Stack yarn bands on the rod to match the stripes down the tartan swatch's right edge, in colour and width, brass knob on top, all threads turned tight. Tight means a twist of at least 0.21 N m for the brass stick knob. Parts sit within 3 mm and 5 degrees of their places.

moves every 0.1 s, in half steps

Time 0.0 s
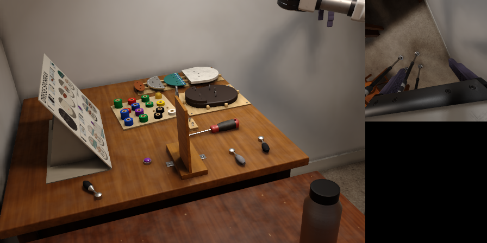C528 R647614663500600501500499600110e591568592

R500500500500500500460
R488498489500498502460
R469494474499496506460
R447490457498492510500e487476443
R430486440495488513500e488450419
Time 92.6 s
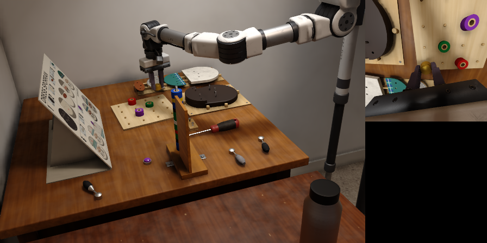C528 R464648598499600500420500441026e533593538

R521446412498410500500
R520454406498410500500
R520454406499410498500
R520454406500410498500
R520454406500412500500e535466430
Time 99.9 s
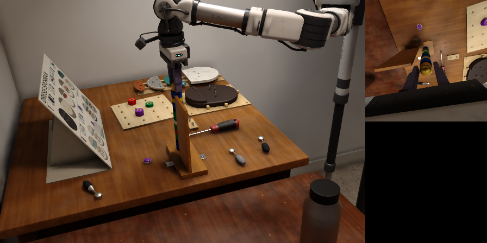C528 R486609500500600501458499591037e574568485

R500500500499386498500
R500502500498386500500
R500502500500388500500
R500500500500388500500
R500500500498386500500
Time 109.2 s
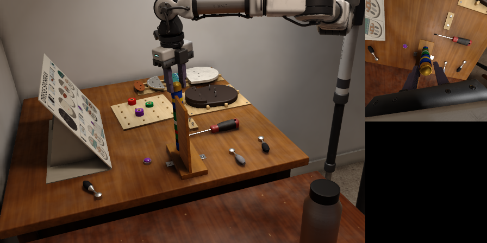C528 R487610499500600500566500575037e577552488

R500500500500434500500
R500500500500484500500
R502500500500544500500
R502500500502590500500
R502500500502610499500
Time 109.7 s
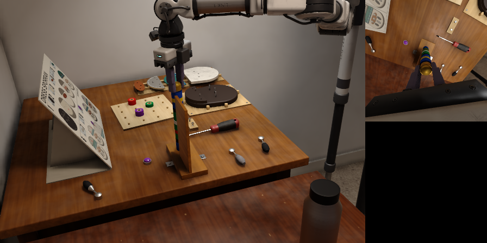C528 R487609499500600500562500578026e577552488

R501500502502614500500
R501500502502614500500
R502500500502614500500
R502500500502614500500
R502500500502614500500
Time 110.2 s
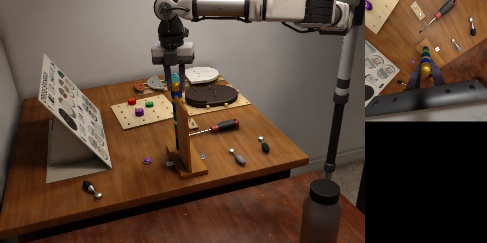C528 R487610499500600499596500473026e576557487

R501500502502614500500
R502500500502614499500
R502500500502614499500
R502500500502612499500
R502500500502612499500
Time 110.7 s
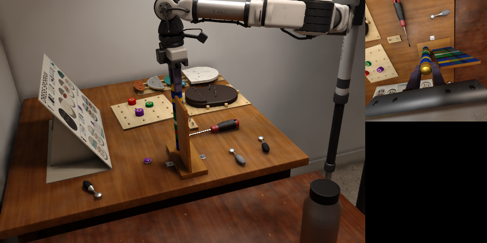C528 R486610499499600498523499403026e576561486

R502500500502614499500
R502500500504614499500
R502500500504612499500
R502500500502612499500
R502500500502614499500
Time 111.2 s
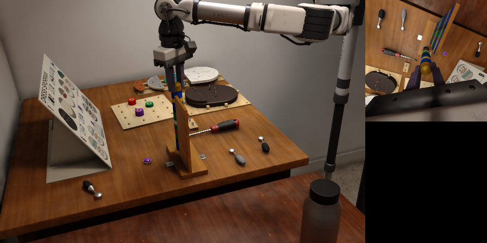C528 R486610500499600499426499433026e576565485

R502498500502614499500
R502498500502612499500
R500498500502612499500
R500498500502614499500
R500498500502614499500
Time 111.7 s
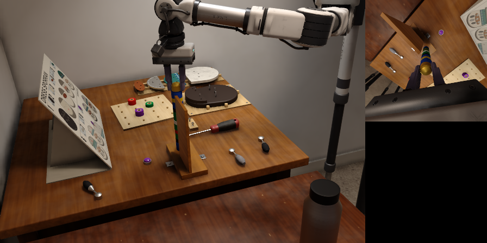C528 R487610500499600500405499532026e575567484

R500498500502614500500
R500498500502614500500
R500498500502614500500
R500498500502612500500
R500498500502604500500
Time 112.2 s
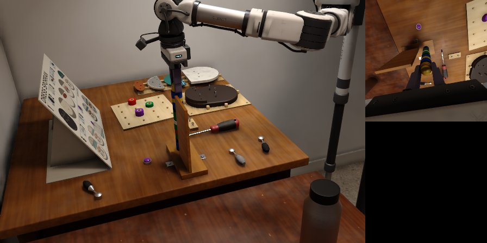C528 R487610499500600500472500596026e574569484

R500498500502566499500
R500498500502524499500
hold
hold
R500498500502500500511
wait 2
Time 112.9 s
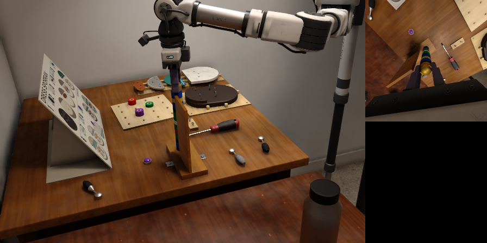C528 R487610499500600499512501599026e574570484

hold
hold
hold
R500502502500492498500
R500500500500452498500
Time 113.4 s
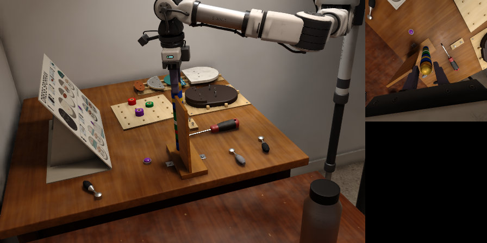C528 R487610499500600500510500600037e574570485

R500500500500410500500
R500500500500392500500
R500500500498388500500
R500500500498386500500
R500500500500386500500e502500499
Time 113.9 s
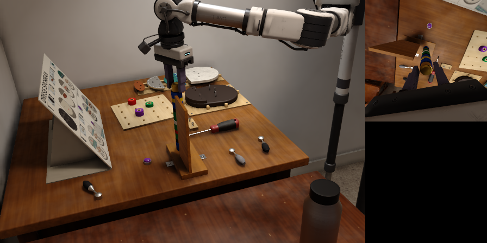C528 R487610500500600500424500565037e575568485

R500500500500388500500
R500500500500388500500
R500500500500386500500
R500500500500386498500
R500498498499386498500
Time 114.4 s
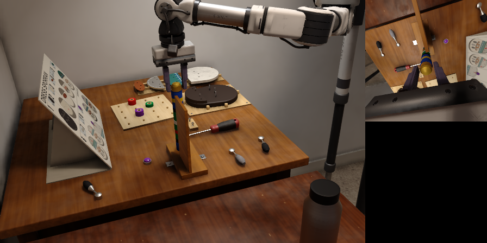C528 R487610500499600500406500465037e575566485

R500498500498388500500
R502500500498388500500
R500500500500386500500
R500500500500386500500
R500500500498388500500
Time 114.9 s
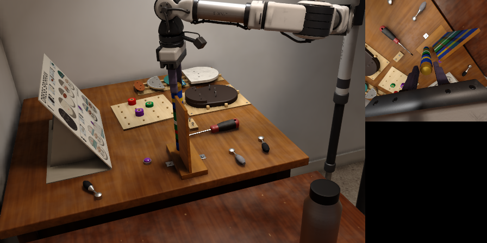C528 R487610499500600500486500401037e576562485

R500500500498388500500
R500500500500386500500e500492502
R500500500500386500500
R500500500499386498500
R500500500499388498500
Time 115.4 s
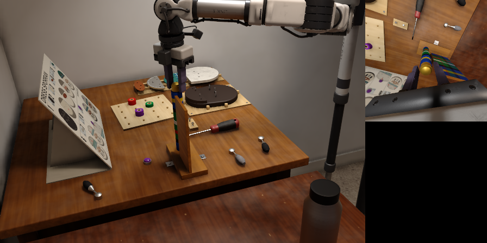C528 R487610499501600499580499440037e576559486

R500500500500388500500
R500500500498386500500
R502500500498386500500
R500498502498388500500
R500500500500388500463e501488504
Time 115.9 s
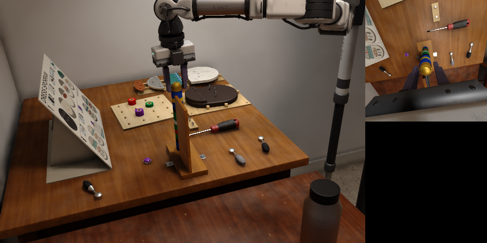C528 R487609500501600500591500540037e576554488

R500500500500386500500
R502500500500394498500
R500498500499434498500
R500500502500484500500
R500500502500544500500
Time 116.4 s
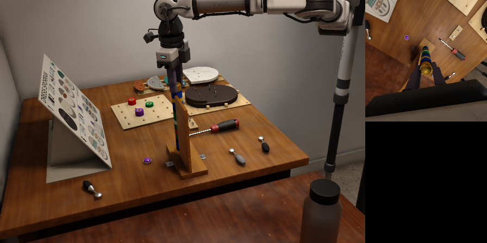C528 R487609499500600500543500590028e577551489

R500500500502592500500
R500500502502610500500
R500500502502614500500
R501500502502614500500
R501500502502614500500
